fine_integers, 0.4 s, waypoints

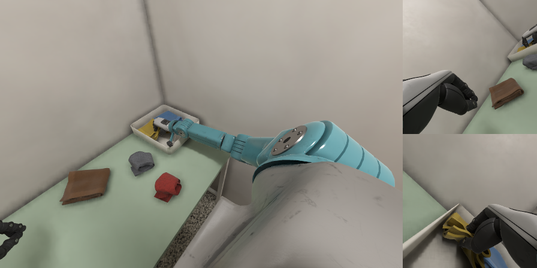R 660 -370 836, 55 4 -84, 83 6 55, 4, tips 15 30 125, 21 49 125, 8 49 126. L 513 139 964, 48 -20 -85, -78 33 -52, 0, tips 14 -41 124, 21 -51 125, 4 -50 125. Base. Head -52 44. Camera 118 -65 1368, 44 -57 -69, -79 -62 0
65974,-36971,83633,18252,19718,5884,443,1542,2972,12521,2098,4890,12518,823,4940,12563,51301,13867,96380,-15273,23001,-6493,0,1401,-4148,12366,2149,-5083,12537,399,-4988,12541,0,0,0,-9072,7666

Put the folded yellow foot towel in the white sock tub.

66449,-36959,83667,18248,19720,5890,502,1508,3307,12325,2132,5897,12576,442,6123,12518,51314,13881,96369,-15274,23001,-6490,0,1564,-4370,12338,2107,-4853,12472,389,-4927,12470,-2,0,-2,-9070,7667
